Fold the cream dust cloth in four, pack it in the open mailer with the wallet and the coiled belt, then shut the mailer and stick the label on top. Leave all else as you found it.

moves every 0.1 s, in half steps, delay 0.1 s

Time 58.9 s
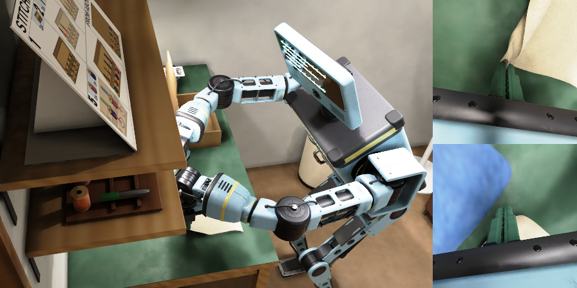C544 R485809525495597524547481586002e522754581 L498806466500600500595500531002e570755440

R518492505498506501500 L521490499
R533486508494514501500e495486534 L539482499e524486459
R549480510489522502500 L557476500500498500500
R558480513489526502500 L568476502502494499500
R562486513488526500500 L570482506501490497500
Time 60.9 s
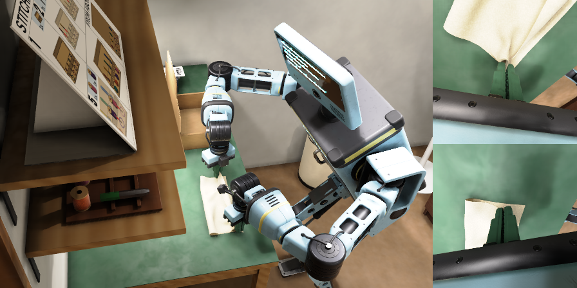C544 R523813533500600500584500554002e523758610 L540815472500600500580500560002e591760413

hold
R500500500500500500540 L500500500500500500528
R500500500500500500540
R500500500500500500540
hold
hold
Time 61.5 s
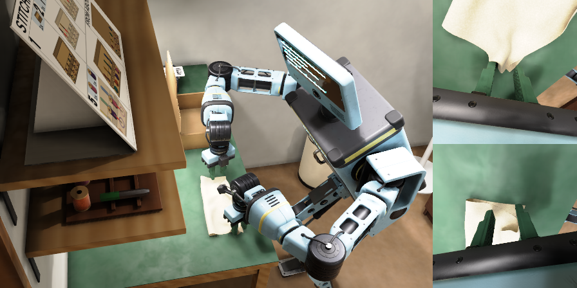C544 R523813533500600500584500554041e523758610 L540815472500600501580500560030e591760413

hold
hold
hold
hold
R506496501 L502498499
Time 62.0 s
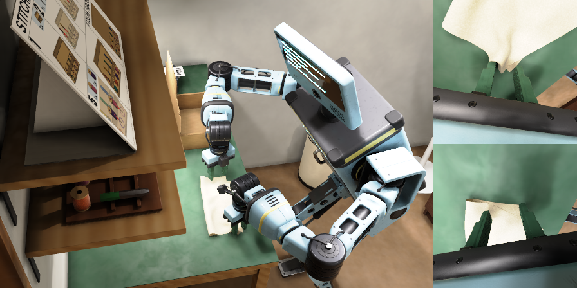C544 R523813533500600500584500554045e523758610 L540815472500600501580500560030e591760413

R517490504 L503496501499498498500
R521470503500490500500 L506492501
R518450503500474500500 L508488502
R507452500501456502500 L512482500
R499470498501444502500 L511476498
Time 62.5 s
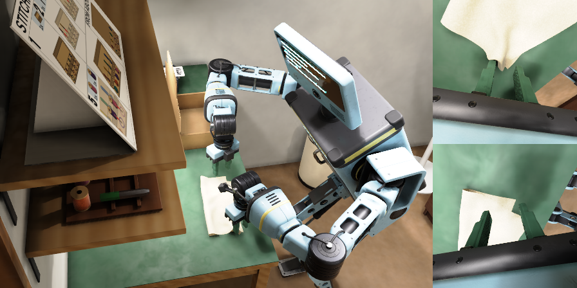C544 R526805533500600500576500565045e523755611 L542813472500600500579500561030e591759413

R490486495500438500500e500490496 L508470497
R485496495500438500500e500494496 L506464494
R482500495498438501500e500500496 L509462487500504500500
R482504495498436501500e499506498 L513466480499510498500
R481504493498436501500e499506494 L516472473500516500500
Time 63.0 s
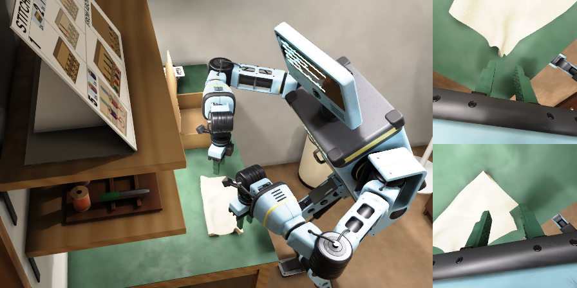C544 R523802532500600500529500596045e523753610 L544804470500600500581500559030e593755411

R484506493500436500500e499504494 L519482469500520500500
R487504494501446502500 L515490472500518500500
R488504496501458502500 L511494479500514500500
R492504498500474500500 L507496489
L502498496
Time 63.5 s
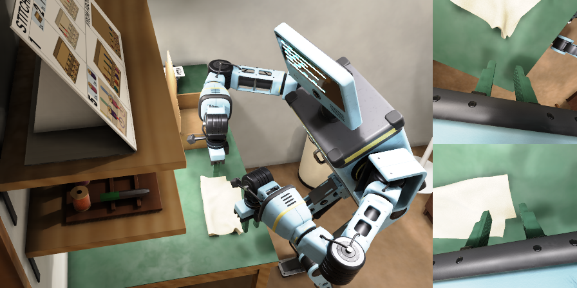C544 R519804531500600501480499598045e522754608 L548800463500600500588500547030e599753407

hold
hold
R500500500500500500540
R504502481498500501540
R509508454498500501540
R515518427500500500527
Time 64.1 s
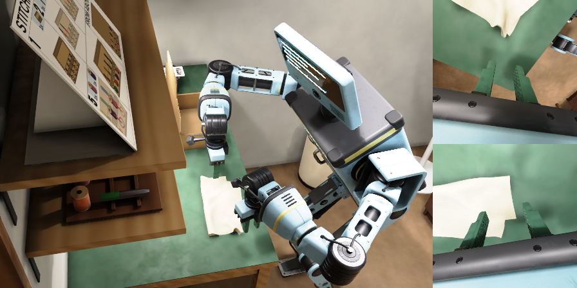C544 R519804530500600500478500598063e522754607 L548800463500600500588500547030e599753406

R519526413
R515536429
R507548465
R501548490
R499540498
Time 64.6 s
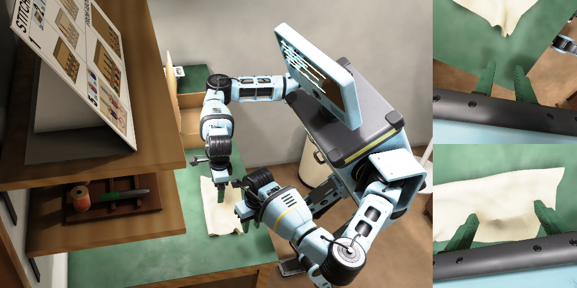C544 R522812512500600500478500598090e521759590 L548800463500600500588500547030e599753406

R500526500
R501520502
R501514502
R501510502
hold
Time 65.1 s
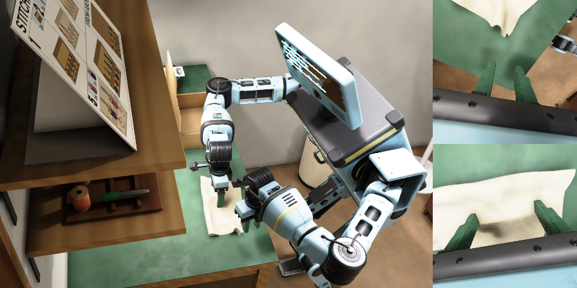C544 R522816512499600501479498598090e522761589 L548800463500600500588500547030e599753406

hold
R500510500
R494508501497496499500
R487508501497492499500
R478508502497488499500
R475508502497486499500
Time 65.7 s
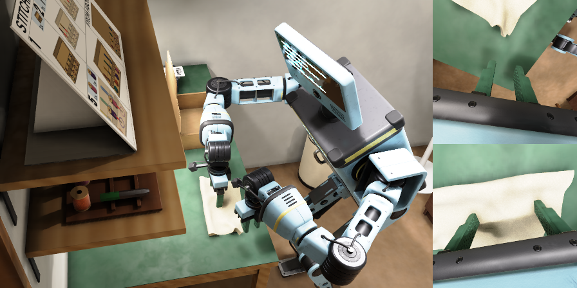C544 R521816512499600501475499597090e522761589 L548800463500600500588500547030e599753406

R472508504497484499500
R471508502496482500500
R469508500496482500500
R471508499497484499500
R481508500
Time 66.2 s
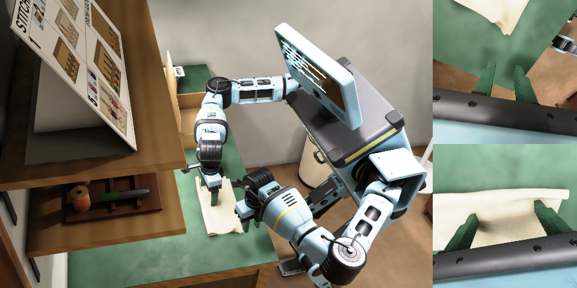C544 R514816513499600501461499592090e522761589 L548800463500600500588500547030e599753406

R491508501497496499500
hold
R498508501
hold
R498504501 L501500497500498500500
R498494501 L511496488500486500500
R498480501 L523490476500474500500e528486485
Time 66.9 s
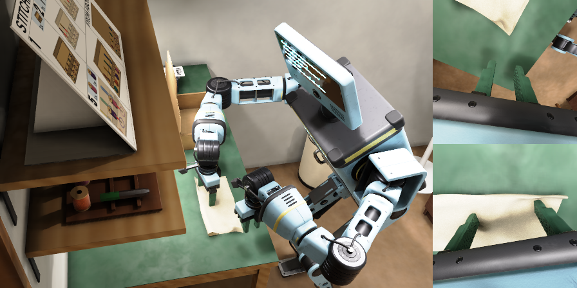C544 R513816513499600501459499591090e522761589 L548800463500600500588500547030e599753406

R500466500 L530488469500468500500e540490477
R500464500 L530490472500468500500e538496478
R500480500 L518496484500480500500
hold
hold
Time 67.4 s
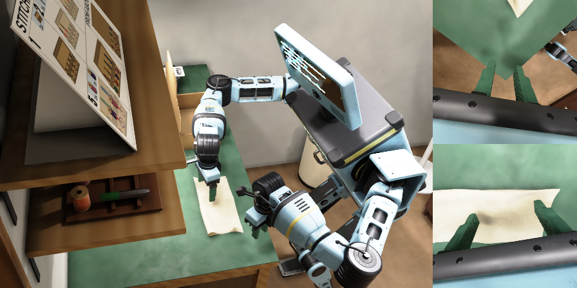C544 R513810513500600500459500591090e521759590 L555798457500600500574500567030e608751401

hold
R506496529499512498460 L514494492499484498500
R514494557496524498460e499496567 L530488484499466498500
R518500571494528499467 L542482476500450500500
R519508568496528498500 L547482473500442500500
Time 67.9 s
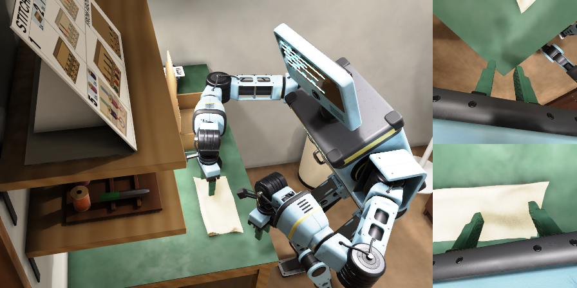C544 R514809519500600498467502594067e521758597 L557796455500600500565500576030e610750400

R512516542498518497500 L541486475500448500500
R504518514 L531488481499462498500
R500514500 L517492489501478497500
hold
R500500500 L500500500500500500500
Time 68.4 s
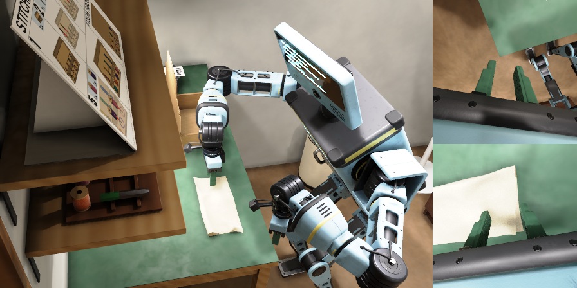C544 R517812528501600496479504598048e522761607 L567792449500600500530500595030e621749396

hold
R500500500
R495508503
R493516507
R494522506
R497522502
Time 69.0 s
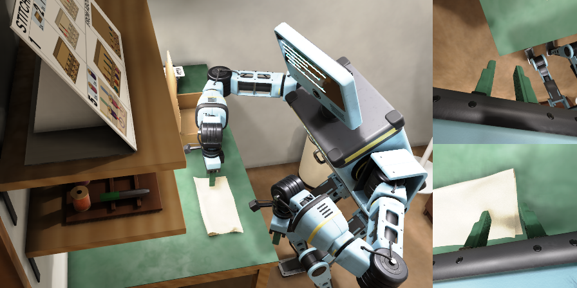C544 R516814529501600496479504598048e523762608 L567792449500600500530500595030e621749396

R500516500
R500514500
R500512500
hold
hold
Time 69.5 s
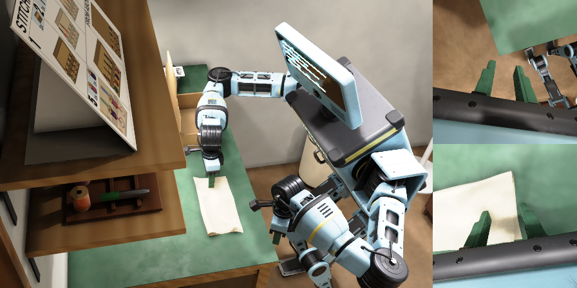C544 R516816529500600496479504598048e523763608 L567792449500600500530500595030e621749396

R501510494499500498460
R504510488499500498460
R507508477496500498460
R507508474496500498490
R503508486499500498494
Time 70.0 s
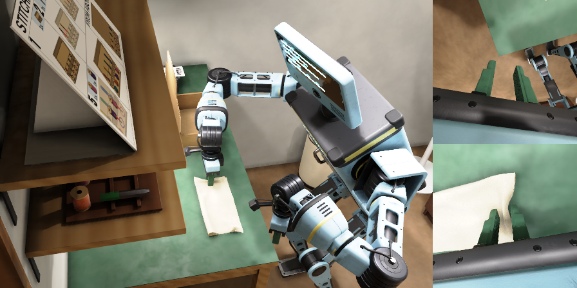C544 R516816527501600496480504598011e522763606 L567792450500600500530500595030e621749396

R503508493497500499495
R503508498498500501493
hold
hold
R502508499501498497500
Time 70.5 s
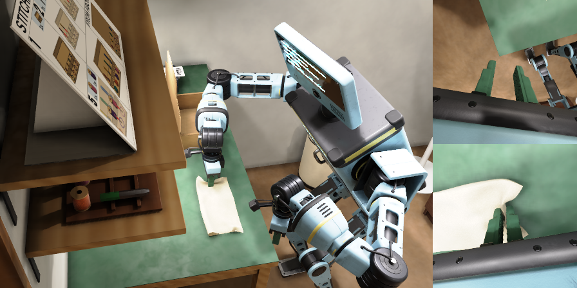C544 R516816526500600496480504598007e522763605 L567792449500600500530500595030e621749396

hold
hold
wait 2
R501498497500500500500
R504492495
R505482492
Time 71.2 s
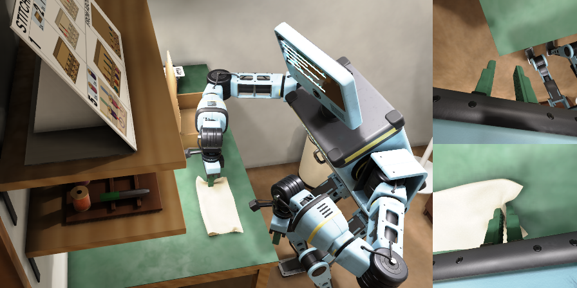C544 R516816526501600496480504598006e522763605 L567792449500600500530500595030e621749396

R505474490
R504466483
R504462481500500500497
R503468482
R503478486
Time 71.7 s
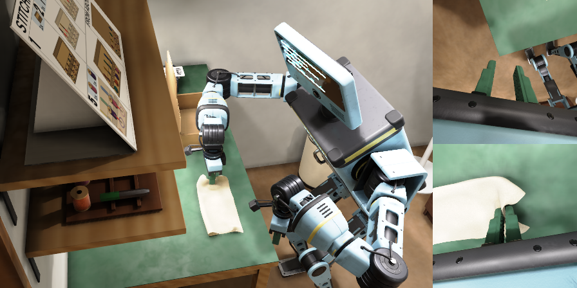C544 R517809522500600496479504598004e522760601 L567792449500600500530500595030e621749396

R502488492500500500506
hold
hold
R500500500500500500506
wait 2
R504490491
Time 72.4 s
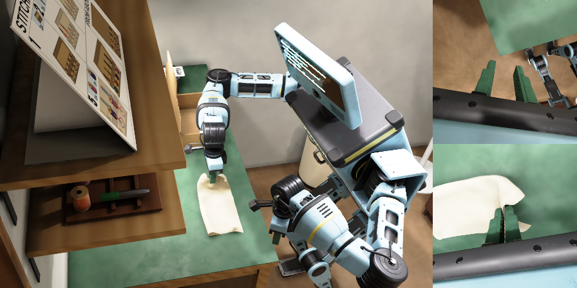C544 R518806520500600496480504598005e521758599 L567792449500600500530500595030e621749396

R505478478
R508468464502500499500
R510464456
R514468447e503474441
R515476441
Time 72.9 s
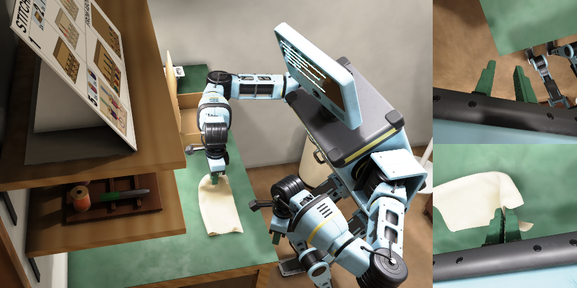C544 R520799512501600497480503598005e521755592 L567792449500600500530500595030e621749396

R515484437501498502500
R515492434
R517504433
R515514434500500500500
R514526439
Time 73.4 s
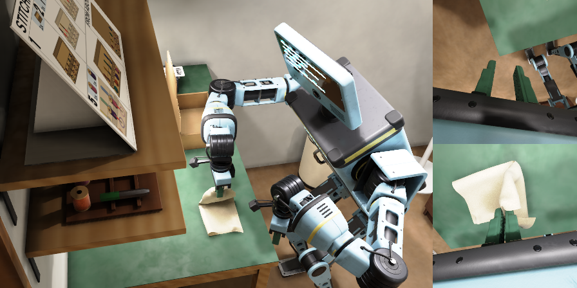C544 R524797494501600498479502598005e524752574 L567792449500600500530500595030e621749396

R514532447501500502500
R512540455501500502500e519510451
R510542459
R508540467500500500500
R507538474
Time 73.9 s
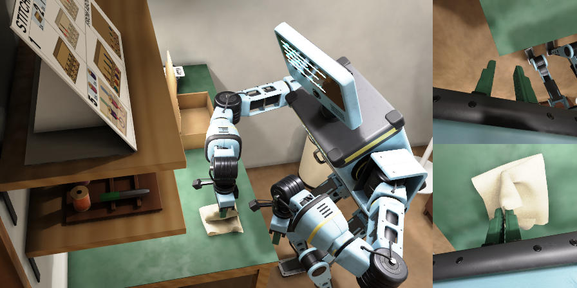C544 R527806481500600499479501598005e529755560 L567792449500600500530500595030e621749396

R505530482503498501500
R503522489
R501512494500500500500
hold
hold
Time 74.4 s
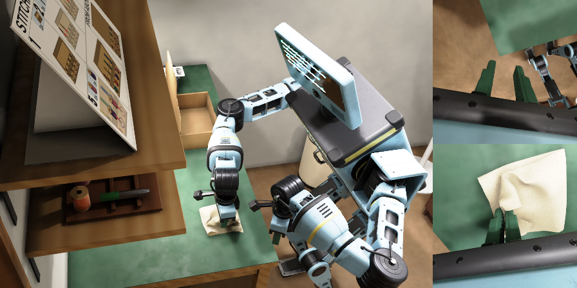C544 R527812478500600500478500598005e532759555 L567792449500600500530500595030e621749396

hold
hold
R500500500500500500540
R500500500500500500540
R500500500500500500540
R500500500500500500532
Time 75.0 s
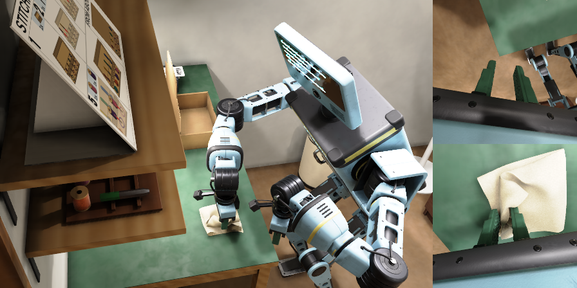C544 R527812478500600500478500598027e532759555 L567792449500600500530500595030e621749396

hold
hold
hold
hold
R502500496
R506498487
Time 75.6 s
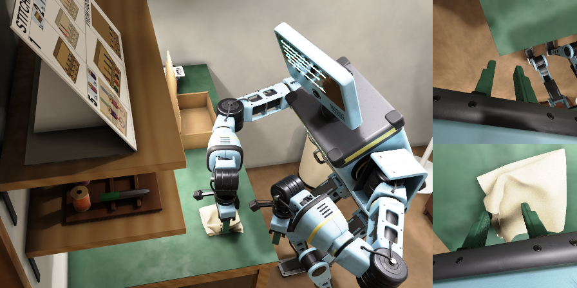C544 R527812478500600500478500598052e531759555 L567792449500600500530500595030e621749396

R510498475
R515498464
R518494461
R517484463
R508468476
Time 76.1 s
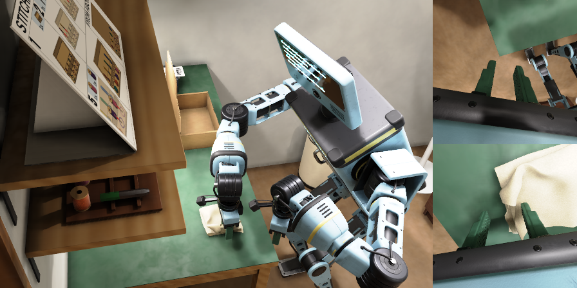C544 R530811470500600500478500598052e536759548 L567792449500600500530500595030e621749396

R498450501
R486444535497500499500e472466539
R474462575494500499500
R465482602494498499500
R465496614493498497500
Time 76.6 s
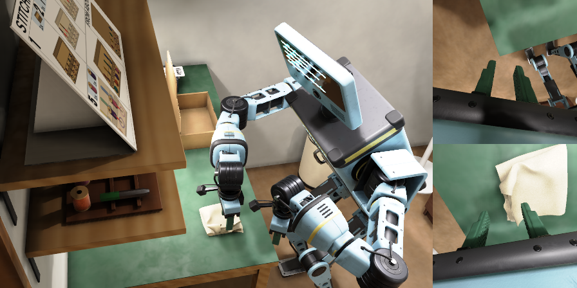C544 R529800475500600498478502598052e532753553 L567792449500600500530500595030e621749396

R470508603493498497500e457512616
R478528575
R488538541499500498500
R496538517
R499526503
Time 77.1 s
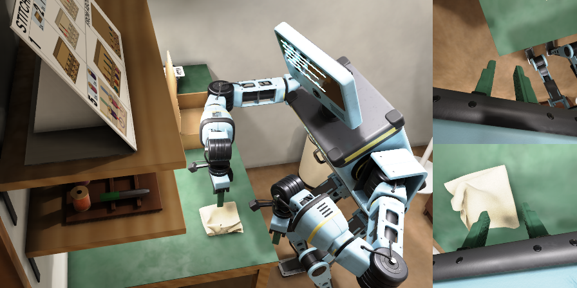C544 R522805498502600493477507597052e523757578 L567792449500600500530500595030e621749396

R500514500
hold
hold
R500502500
R504510495500496500500
R507522489500492500500
